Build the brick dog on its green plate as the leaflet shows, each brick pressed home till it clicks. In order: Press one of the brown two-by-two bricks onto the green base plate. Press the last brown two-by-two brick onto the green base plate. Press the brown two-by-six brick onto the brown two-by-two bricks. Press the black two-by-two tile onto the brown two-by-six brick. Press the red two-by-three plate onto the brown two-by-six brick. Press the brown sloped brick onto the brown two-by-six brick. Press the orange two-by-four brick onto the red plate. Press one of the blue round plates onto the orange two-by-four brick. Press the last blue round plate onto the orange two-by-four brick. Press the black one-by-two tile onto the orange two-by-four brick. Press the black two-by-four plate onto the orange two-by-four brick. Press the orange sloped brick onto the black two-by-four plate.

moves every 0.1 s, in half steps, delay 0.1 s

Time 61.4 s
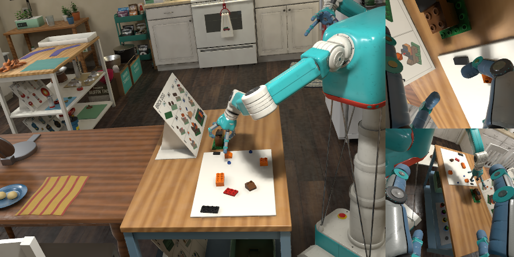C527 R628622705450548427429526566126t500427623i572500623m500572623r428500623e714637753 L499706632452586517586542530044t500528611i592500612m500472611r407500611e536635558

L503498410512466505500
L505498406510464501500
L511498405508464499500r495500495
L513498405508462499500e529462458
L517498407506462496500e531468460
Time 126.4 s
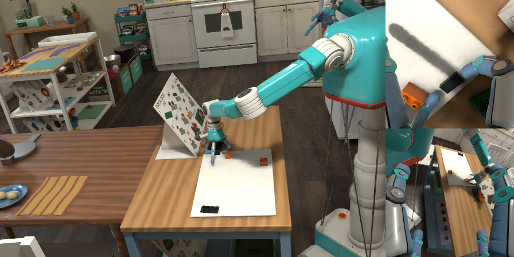C527 R628622705450548428429526566126t500427623i572500623m500572623r428500623e714636753 L495724633499600494403500524044t500529611i596500609m500472611r403500608e531645579

L498500502t500495500
Lt500494500m500505500
Lm500505500
Lt500496500m500505500
Lt500497500m500505500
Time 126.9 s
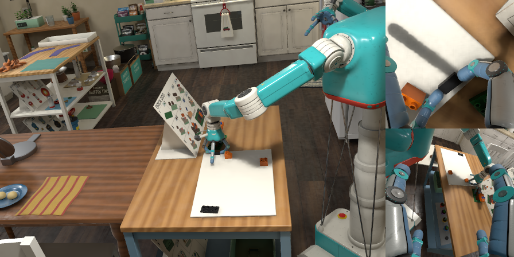C527 R629622705450548428429526566126t500427623i572500623m500572623r428500623e714636753 L495725633499600494403500525030t500522611i596500609m500479611r402500607e531645579

Lt500497500m500505500
Lt500499499m500504498r502500502
Lt500498498i498500502m500505496r504500504
Lt500496498i497500502m500507496r505500504
Li497500503
L500498498t500496498
L500482498t500495498i495500503m500508497r505500504
L500460498500500502500t500495497i497500503m500509496
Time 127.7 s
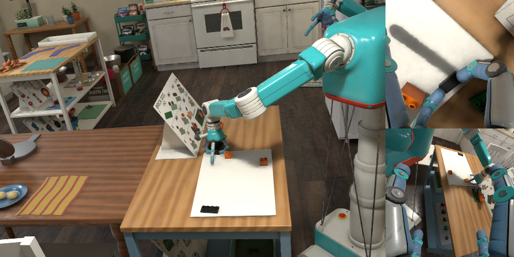C527 R629622705450548428429526566126t500427623i572500623m500572623r428500623e714636753 L495724634498600494403500525027t500521611i594500611m500481611r404500609e531645579

L500434502507502511500t500494497i496500503m500510495r505500504
L500418506515506517500i494500504m500509495r505500504
L496416528518508521500r505500504
L490426555518508523500i494500504r506500504
L485452585515508515500i494500503r506500504
